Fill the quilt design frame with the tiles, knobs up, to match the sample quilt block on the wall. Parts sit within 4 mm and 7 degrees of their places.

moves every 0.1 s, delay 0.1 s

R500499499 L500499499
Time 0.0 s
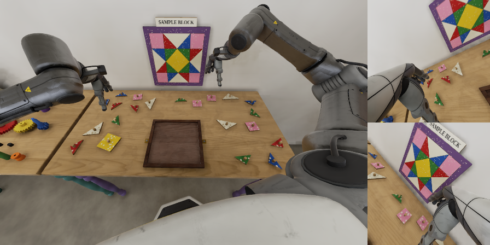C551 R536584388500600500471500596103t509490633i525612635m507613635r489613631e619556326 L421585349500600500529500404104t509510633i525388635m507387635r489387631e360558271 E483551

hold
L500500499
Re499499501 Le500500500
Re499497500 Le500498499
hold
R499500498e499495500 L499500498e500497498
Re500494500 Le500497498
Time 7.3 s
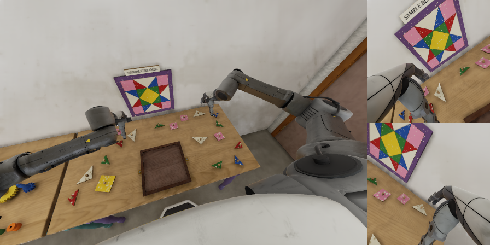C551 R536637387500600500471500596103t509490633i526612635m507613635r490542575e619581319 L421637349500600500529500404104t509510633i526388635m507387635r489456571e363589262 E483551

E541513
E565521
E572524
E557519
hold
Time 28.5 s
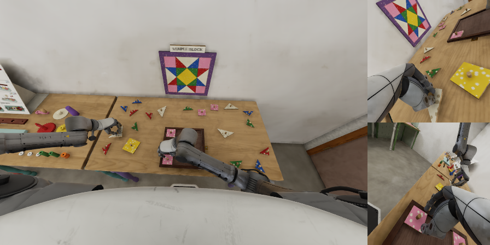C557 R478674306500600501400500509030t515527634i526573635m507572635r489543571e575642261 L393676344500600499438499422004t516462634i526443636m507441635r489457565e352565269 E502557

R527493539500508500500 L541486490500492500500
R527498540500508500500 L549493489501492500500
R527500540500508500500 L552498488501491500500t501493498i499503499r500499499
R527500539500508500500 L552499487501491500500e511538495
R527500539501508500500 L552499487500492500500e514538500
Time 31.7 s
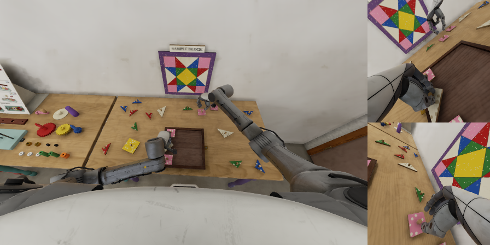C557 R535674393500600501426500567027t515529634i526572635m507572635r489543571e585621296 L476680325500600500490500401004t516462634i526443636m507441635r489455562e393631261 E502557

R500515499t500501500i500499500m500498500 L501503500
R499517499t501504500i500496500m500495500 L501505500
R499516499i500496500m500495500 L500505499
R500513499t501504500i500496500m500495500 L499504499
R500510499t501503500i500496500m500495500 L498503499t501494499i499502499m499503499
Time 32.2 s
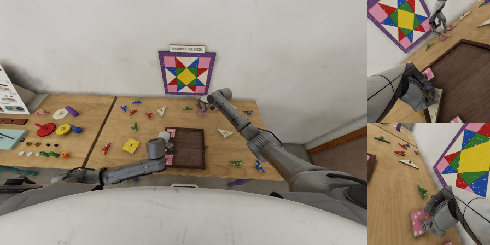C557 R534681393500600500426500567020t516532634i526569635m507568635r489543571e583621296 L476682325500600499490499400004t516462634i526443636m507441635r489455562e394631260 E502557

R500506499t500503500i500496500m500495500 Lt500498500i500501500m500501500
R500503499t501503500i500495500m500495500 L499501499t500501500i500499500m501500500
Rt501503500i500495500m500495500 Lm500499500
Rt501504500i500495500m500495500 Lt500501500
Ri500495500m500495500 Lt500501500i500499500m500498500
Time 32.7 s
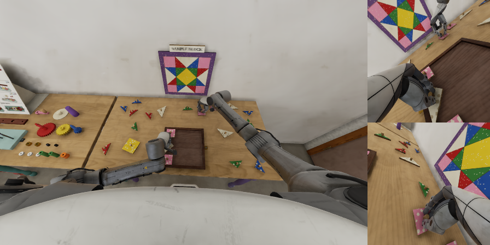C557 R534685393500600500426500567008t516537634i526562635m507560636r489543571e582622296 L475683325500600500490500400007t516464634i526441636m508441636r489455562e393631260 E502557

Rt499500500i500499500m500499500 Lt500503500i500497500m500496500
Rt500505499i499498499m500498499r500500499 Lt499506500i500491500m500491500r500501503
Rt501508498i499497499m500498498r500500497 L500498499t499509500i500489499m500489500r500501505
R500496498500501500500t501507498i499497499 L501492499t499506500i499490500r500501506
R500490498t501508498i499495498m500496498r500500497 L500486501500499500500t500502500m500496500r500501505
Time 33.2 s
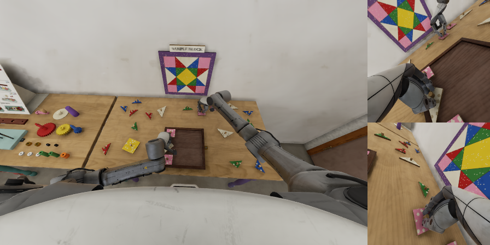C557 R534684393500600500426500567005t516538634i526560636m507558636r489544570e582622296 L475683325500600500490500400022t515470634i526433635m507432635r489456565e393631259 E502557

R500481496500501500500t500507498r500500497 L496479505500497501500t500499500i500498500r500501504
R499474492t500507498r500500497 L492475512500496500500e497494513
R496474482500501500500t500507498r500500497 L485479523500495500500t500499500e494490518
R493478472e507512480 L479486532500495500500e492488519
R490487462t500507498r500501497e506517473 L476493537500495500500e492488518
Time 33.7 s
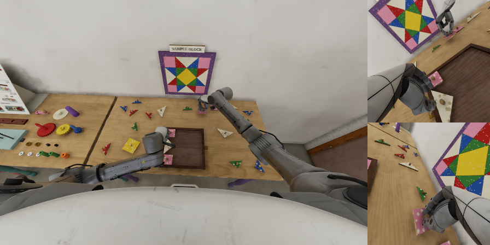C557 R533675389500600500427500569004t517539634i526560635m507557635r490544565e586623292 L472674330500600500496500400028t515471634i526428635m507428636r489457571e392629264 E502557

R489494457500501500500 L475498537501496501500e492489517
R489498454 L475499537501496501500e494489516
R489500454t500507498r499501499 L476499537501495500500e495490516
R489500454499500500500 L476500537501495500500e496490516
R489501454499501500500 L476500537501495500500
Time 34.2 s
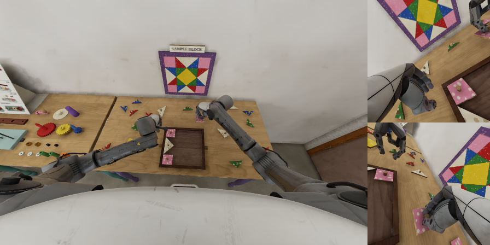C557 R528671368500600501428499570004t517539634i526560635m507557635r489545562e589633275 L459672351500600500504500400028t515471634i526427635m507428636r489457571e388623273 E502557

R489502456 L476499537500495500500
R490504460 L475499537501495500500
R492506470499500500500 L475500537501495500500
R495509480499501500500 L476500536501495500500e502490518
R498513489 L476499536501495501500
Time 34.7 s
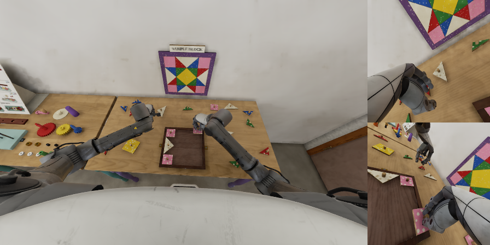C557 R523673347500600501429499571004t517539634i526560635m507557635r489545562e589639259 L446673371500600499513499401028t515471634i526427635m507428636r489457571e388619281 E502557

R499515495 L478500534501495501500
R500512498 L484502526501496500500
R500508499 L489504516501496500500
L495502506
L499500500
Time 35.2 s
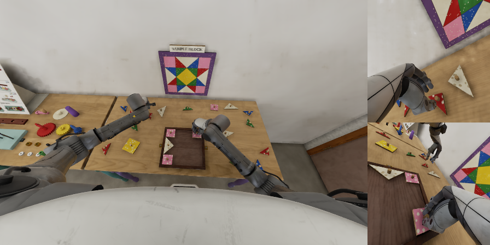C557 R522679344500600500430500571004t517539634i526560635m507557635r489545562e588640255 L435674386500600500521500402028t515471634i526427635m507428636r489457571e390615288 E502557

R501499498
hold
hold
hold
L501499499
L502498499
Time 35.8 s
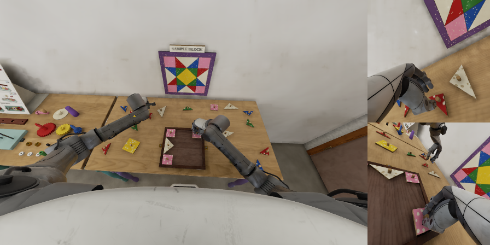C557 R522680344500600500430500571004t517539634i526560635m507557635r489545562e588640255 L435675387500600500522500402028t515471634i526427635m507428636r489457571e390616288 E502557

Rt500508498i499496499m500497499
hold
hold
R501501500 L500506500
R502504500 L500514500t500498500i500501500m500502500
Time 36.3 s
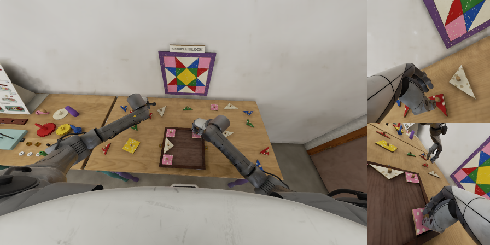C557 R522680344500600500430500571004t517539634i526561636m507558636r489545562e588640255 L435674387500600500522500402028t515471634i526427635m507428636r489457571e391616288 E502557

R502505500 L500518499t501494500i500505500m500506500
R502506499 L500516499500499500500
R502504500 L501513499t501495500i500505500m500506500
R503503502t500505499i499496499m500497499 L500510499t501495500i500505500m500506500
Rt500502500i500499500m500499500 L500506499t501496500i500505500m500506500
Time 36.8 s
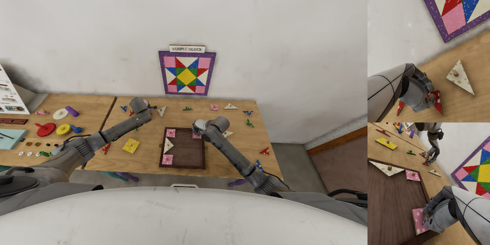C557 R523683345500600500430500571004t517539634i526561636m507558636r489545562e588640255 L435683387500600500523500403015t516465634i526433635m507435636r489457571e394618288 E502557

R502501500t500500499i500501500m500501500 L501503499t501495500i500505500m500506500
Rt500500499 Lt501495500i500505500m500506500e500498503
Ri500501500m500502500 Lt500500499m500503500
Rt500499500i500501500 Lt500496498i499502499m499502498
Rt499497500i500503500m500503500 L500499499t501492497i498503498m499502497r500500497
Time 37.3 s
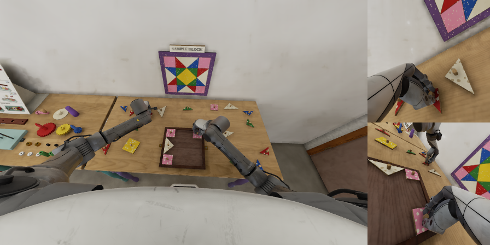C557 R524683346500600500430500571007t516537634i526562636m507559636r489545562e588640255 L435685387500600500523500403006t516462635i526439636m507442636r489457571e394619288 E502557

Rt499493500i500508499m500508499r500499503 Lt501491498i499502499
R500498499t499491500i500513499m500512499r500499506 L500498499t500493499m500501500r500500497
R500493499500499500500i499510499m500510500r501499506 L500495499500501500500t500496499r500500497
R501486499t500498500i500503500r501499505 L501490498t500496499
R507478499r500499504 L502481496500504500500t500496499r500499498
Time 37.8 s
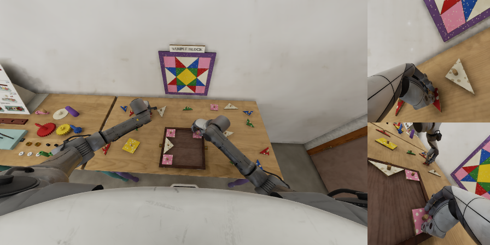C557 R524681345500600500429500571028t515528634i525574635m507571635r489544568e589640255 L435684387500600500522500402004t517460634i526437636m507442635r490457567e394618288 E502557

R515474499 L504474493500508500500t500496499
R523479500500499500500 L510473484500513500500
R529486500 L515478475500516500500t500494498i499505498r500499498
R532493500 L519487469500518500500t500493498i499506498m500502499
R533498500500499500500 L520493467499518500500t500493498e483491491
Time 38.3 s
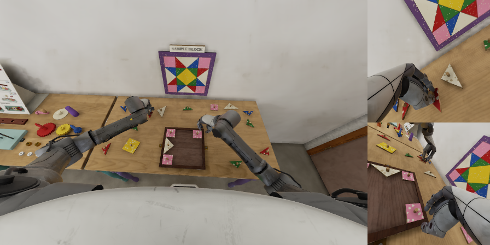C557 R534672346500600500429500570027t515529634i526573635m507572635r489543571e597637256 L440672380500600501502501400004t517460634i526438635m507442635r489455564e386614285 E502557

R533500501 L521498466499518500500t500493498r500499498e485492492
R533501501 L521499467499518499500t500493498e487493492
R532501500 L521500467499518499500t500493498e489494492
R532500500500499500500 L521500466500518499500t500493498e490493493
R533500500 L521500465500518500500t499493498
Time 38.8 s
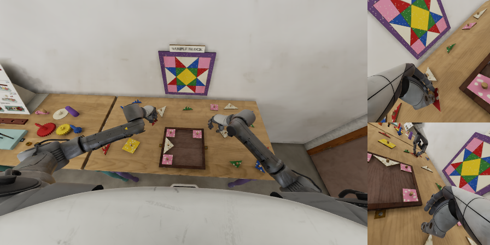C557 R551672346500600500428500569027t515529634i526573635m507572635r489543571e608631253 L451671362499600500470500405003t517460634i526438635m507442635r489454562e378610280 E502557

R533501500 L521499466499518500500t499493498
R532501500e515490495 L521499467499518499500t499493498m500501500
R531501500500499500500e514491496 L521500467499518499500t499493498
R525503500 L520500466499518499500t499493498
R519505500 L520500466500518500500t499493498
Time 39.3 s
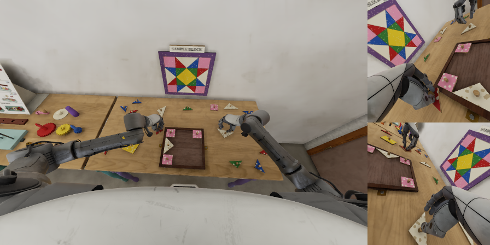C557 R568673347500600500427500568027t515529634i526573635m507572635r489543571e618626250 L461672345499600500441500420003t517460634i526438636m507442635r489454562e373607277 E502557

R510503500 L521499466500518500500t499493498
L521500466499518500500t499493497
R500499499 L520500467499518499500t499493497
L520500467499518499500t499493498
L520501466499518500500t499493498
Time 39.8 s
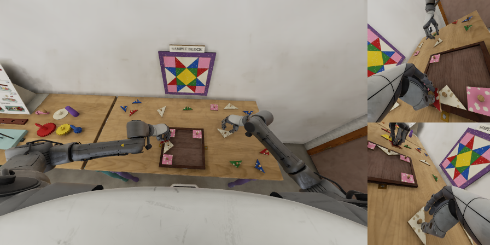C557 R571674347500600500427500568027t515529634i526573635m507572635r489543571e620624250 L472672328500600501418500443003t517460634i526438636m507442635r489454562e372605278 E502557

L520502467499518500500t499493498
L516506474499518499500t499493498
L510509483499516499500t499493498i498506498
L505513491499511500500t498493498
L502514496500505500500t498493498
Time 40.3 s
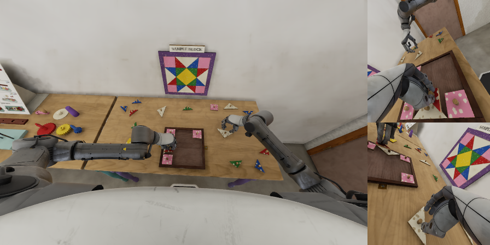C557 R571674347500600500427500568027t515529634i526573635m507572635r489543571e620624250 L480675315500600500405500470003t517460634i526438636m507442635r489454562e374604283 E502557

L501512498t498494498i499505498
L500508498t498495499r500500501
L500504499t498495499
Lt498495499i499505499r500501502
Lt498494498
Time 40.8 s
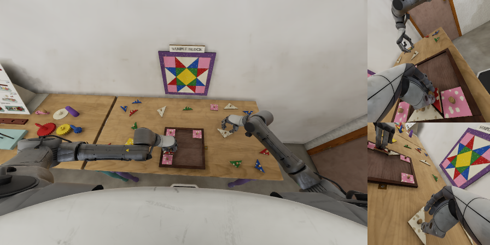C557 R571674347500600500427500568027t515529634i526573635m507572635r489543571e620624250 L481680315500600500404500473004t517460635i526438635m507443635r489454563e376605284 E502557

Lt498494498
Lt498495498
Lt498495498
L499499499t498495498
Lt498494498
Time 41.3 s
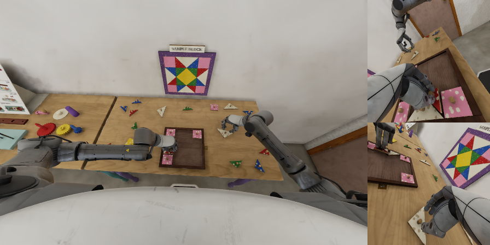C557 R571674347500600500427500568027t515529634i526573635m507572635r489543571e620624250 L480680315500600500404500473004t517460634i526438636m507443635r489455564e376606284 E502557

L499499499t498494498
Lt498494498
Lt498494499
Lt498495499
R500503499 L499501499500501500500t498494498
R499510499500499500500 L499503499499502499500t498494498
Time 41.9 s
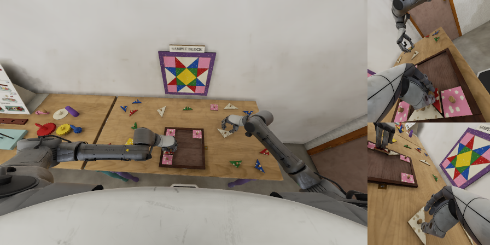C557 R571674347500600500427500568027t515529634i526573635m507572635r489543571e620624250 L480680315500600500404500473004t517460635i526438636m507443635r489455564e375605284 E502557

R498516499t501503500i500497500m500496500 L499505500t498494498
R499517500t501505500i500496500m500495500 L499505500t498495498
R499515500i500496500m500495500 L498505499t498495498
R499511499t501504500i500496500m500494500 L496503498t498495498
R500508498t501503500i500496500m500495500 L495502498t499497499i499502499
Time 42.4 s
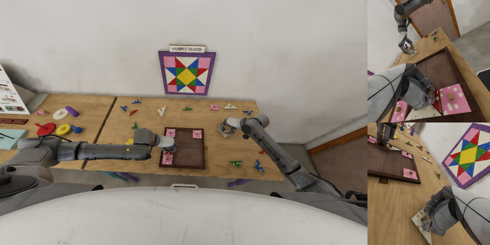C557 R571683347500600500426500567018t516533634i526569635m507567636r489543571e618626250 L479682315501600499403500474004t517460634i526438636m507443635r489455564e376605284 E502557

R500505499t501503500i500496500m500494500 L497502498t500500501i500499500
Rt501503500i500496500m500494500 Lt500501500m500499500
Rt501503500i500495500m500494499
R500499499t500499500i500495500m500497499 Lt500501500i500499500m500498500
Ri499495500m499500499 Lt500501500m500498500
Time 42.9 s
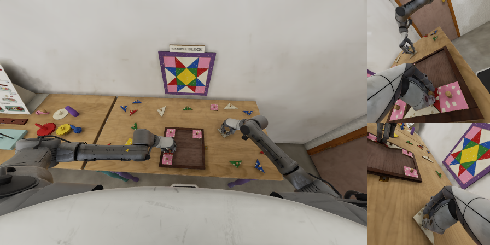C557 R571685347500600500426500567006t516537634i526562635m507558635r489543571e617626250 L478683314501600499403500474006t517462634i526437636m507442635r489455564e375605283 E502557

Rt500503500i499500500m499499500 Lt499505500i500495500m500494500
Rt501509498i499499499m499497499r500501498 Lt499508500i500493500m500489500r500501504
R500497499t501507498i500500499m500497499r500500497 L500496499t499508500i500492500m500489500r500501505
R500494499t500504499i500497499r500500497 L500489499i500496499r500501505
R498486499500499500500t500503499i499495499m500498500r500500497 L496482500500499500500m500497500r500500503
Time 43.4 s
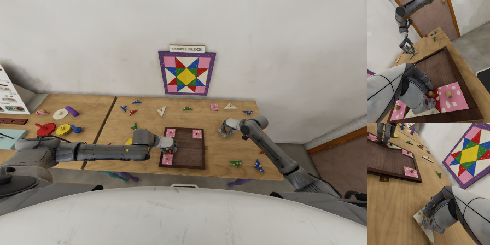C557 R571684347500600500426500567004t517539634i526562636m506556635r489544569e617626249 L478682314501600499403500474025t515470634i526428636m507430635r489456568e375605283 E502557

R495477499500497500500t500503499r500501497 L490476500r500500502e488481504
R487473500500497500500t500504499i499496499m500499500 L478477500500499500500e481473500
R476476499500497500500t500505499i499497499r500501498 L464483501500498500500r500500501e475467493
R465482499500497500500 L454490502500498500500
R457489499500496500500 L449496501
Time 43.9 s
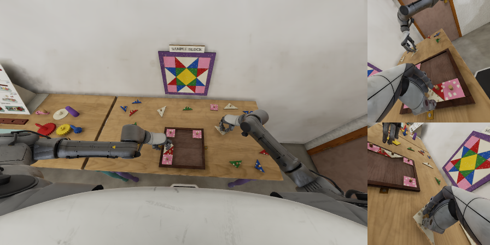C557 R564673347500600500423500564004t517538634i526561636m506556635r489545565e618625252 L467672315500600500404500472027t515471634i526428635m507428635r489456571e366594282 E502557

R454496499500496500500 L447500502500499500500
R453499500500497500500 L447501503500498500500
R453499500500497500500e470514515 L448500502
R453499499500497501500 L448500502500498501500
R453499499500497501500t500504499 L448501502
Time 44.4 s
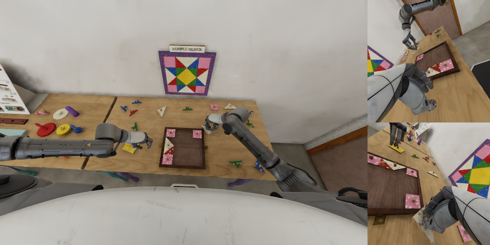C557 R540672348500600500419500559003t517539634i526561636m507556635r489545564e607631260 L440672316501600500405501469027t515471634i526428635m507428635r489456571e354574274 E502557

R454499499500497500500 L449500501500499500500
R455499499500497500500 L450500502499499500500
R456499499501497500500t499504499 L452500502499498500500
R458500499501497501500t499504499e483504508 L453500503500498501500e510460527
R460501499500497501500t499504499e471505512 L451500503500498502500e510469524
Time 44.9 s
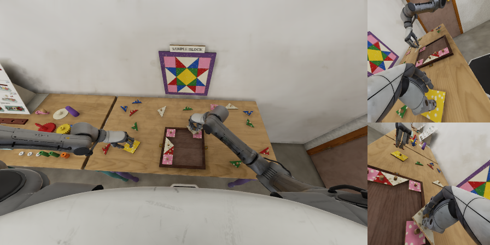C557 R515672347500600500416500555004t517538634i526561636m507556635r489545564e592635267 L413673318502600500406502466027t515471634i526428635m507428635r489456571e352552276 E502557

R464503499500496500500t500506498i499495498m500498499e469505510 L449499501e507479515
R474506499500496500500t499505499i500496499 L449500500499499501500e502489503
R484509498501497500500t499505499m500499500 L450501500499499500500e499500498
R493512498501498501500t499505499 L455501500499498500500e497504494
R498513499500498501500t499505499 L462501500e497506494
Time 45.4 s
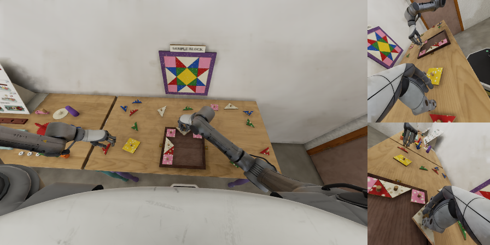C557 R501675347501600500413500549003t517539634i526561636m507556635r489545564e581637272 L386673319501600500407501464027t515471634i526428635m507428635r489456571e355543280 E502557

R501512499t499505498 L473504500500498501500e497510494
R501506500t499505498 L484504501e498511497
R502503499t499504498 L493502500
Rt499504499
Rt499504499
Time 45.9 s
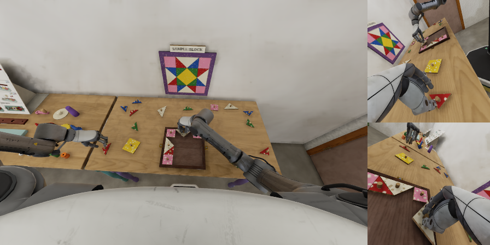C557 R501680347500600500412500548003t517539634i526561636m507555635r489545564e580637271 L375675320500600499407500462027t515471634i526428635m507428635r489456571e353546277 E502557

Rt499505499
Rt499505499 L501499499
Rt499505499
Rt499505498 L502499499
Rt499505498
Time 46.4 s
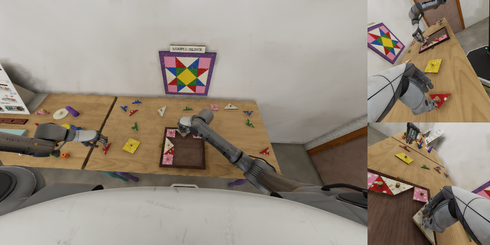C557 R501680347500600500412500548003t517539634i526561636m507555635r489545564e580637271 L375675320500600500408500462027t515471634i526428635m507428635r489456571e353546277 E502557

Rt499504498
Rt499504499
Rt499504499
Rt499505499 L501500499
R502501499501502501500t499505499 L501505499
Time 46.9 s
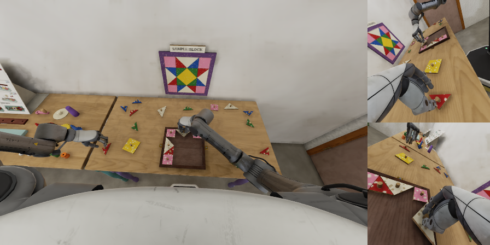C557 R501680347500600500412500548003t517538634i526561636m507555635r489545564e580637271 L376675320500600500408500462027t515471634i526428635m507428635r489456571e353546277 E502557

R503503500501503502500t499505499e499502497 L501511498501500500500t500498500m500501500e499515498
R503504500501503502500t499504499 L501515498t501495500i500503500m500504500e499519496
R502505499t499504499 L501516498t501495500m500505500e499520496
R501505499t499504498 L501514500t501495500i500504500m500505500
R501504501t499504499 L501511499t501496500i500504500m500505500
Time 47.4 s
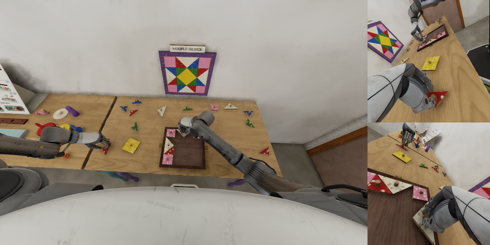C557 R502682348498600501414498551003t517539634i526561636m507555635r489545564e580638269 L376681320500600500408500462019t516466634i526431635m507432635r489456571e353552276 E502557

Rt500502500i499499500 L501506499t501496500i500504500m500505500
R501501500t500500501i500501500m500501500 L501503499t501496500i500504500m500505500
Lt501496500i500504500m500505500
Rt500499499m500502500 Lt501496500i500504500m500505500
Ri500501500m500502500 Lt500501500i500504500m500500499
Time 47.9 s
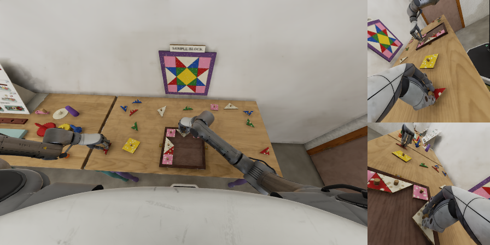C557 R502683348498600501414498551005t516538635i526562636m507556635r489545564e580638269 L376684320500600500408500462007t517461634i526437635m507440636r489456571e353555277 E502557

Rt500497499i500503500m500503500 Lt500498499i499500500m500501499
Rt499493500i500506500m500507500r500500501 L501499499t501493498i499501499m500502499r500500499
Rt498490500i500510499m500513500r500499504 Lt501493498r500500497
R501494499t499491500i499508499m500512500r500499505 L501496499500499500500
R501487499500501500500t499493500r500499505 L502492499t500496499i499503499r500500497
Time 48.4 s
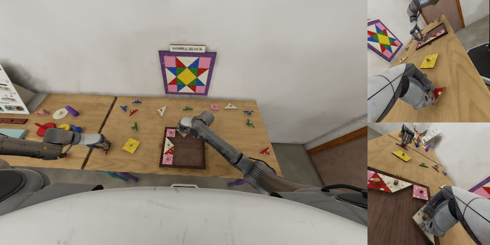C557 R502683348498600501414498551023t515529634i526570635m507567635r489544567e580638269 L376684320500600500408500462005t517459634i526437635m507441635r489456569e353555276 E502557

R506479501500504500500t500499500i500501500 L504483499500496500500t500497499r500500497
R513474503500507500500t500502500 L506475500500493500500t500497499
R526477507500510500500t501504500 L516472502500491500500t500497499r500499498
R537484511500511500500 L527476504500491500500
R545492515500510500500t500501500 L540484507500491500500t500495499r500499499
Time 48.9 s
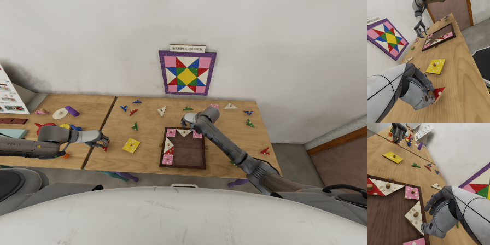C557 R509672351498600501421498561027t515528634i526573635m507572635r489544571e583638269 L380674321500600500412500452005t517460634i525437635m507441635r489456565e351548272 E502557

R547497516500510500500 L550493509501491500500t500495498r500500499
R545500515500510500500 L554498509500491499500t500494498m500502499r500500498
R541500513500509499500 L551498507500492499500t500494498i500504499r500499498
R541500513500509499500 L549498507501492500500t500495499
R544499514500510499500e512495497 L552499508501492500500t499495499
